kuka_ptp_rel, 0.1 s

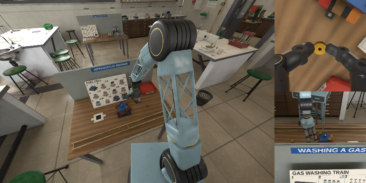R joints -15 31 6 117 -5 32 -19, 597 201 893, 0 0 -100, 72 69 0, 19, tips 0 -23 175, 30 94 176, 0 19 178, -30 95 176. Torso joints 492. Camera 20 201 1643, 69 -2 -73, -3 -100 0

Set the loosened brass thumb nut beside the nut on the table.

PTP_REL {A1 0.94, A2 0.73, A3 -1.07, A4 0.80, A5 0.51, A6 -1.48, A7 0.93}
GRIP(3.9)
